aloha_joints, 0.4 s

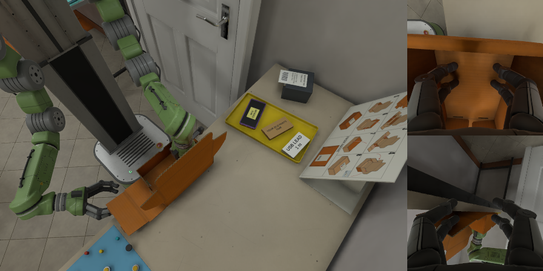R joints 40 -13 27 79 103 -115 -156, 478 -235 789, 55 72 -42, -84 50 -23, 64, tips 18 -40 147, 18 40 147, -18 40 147, -18 -41 146. L joints -17 21 39 44 50 -132 -115, 583 42 818, -1 -2 -100, 100 -1 -1, 63, tips 18 40 147, 18 -39 147, -18 -40 147, -18 40 146. Torso joints 649. Base. Camera 872 -138 1578, -36 34 -87, 74 68 -4
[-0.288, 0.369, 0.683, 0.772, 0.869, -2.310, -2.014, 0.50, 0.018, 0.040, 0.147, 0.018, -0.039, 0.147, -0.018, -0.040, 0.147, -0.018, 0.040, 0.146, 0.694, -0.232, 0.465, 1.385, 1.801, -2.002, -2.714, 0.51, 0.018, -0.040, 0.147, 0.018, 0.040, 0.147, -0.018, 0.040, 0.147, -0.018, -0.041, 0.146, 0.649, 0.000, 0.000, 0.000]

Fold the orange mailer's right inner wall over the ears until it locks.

[-0.280, 0.353, 0.656, 0.797, 0.853, -2.257, -2.053, 0.38, 0.019, 0.042, 0.147, 0.018, -0.029, 0.148, -0.018, -0.040, 0.147, -0.018, 0.040, 0.146, 0.580, -0.302, 0.546, 1.514, 1.764, -1.940, -2.570, 0.51, 0.018, -0.040, 0.147, 0.018, 0.041, 0.147, -0.018, 0.041, 0.147, -0.018, -0.040, 0.147, 0.648, 0.000, 0.000, 0.000]
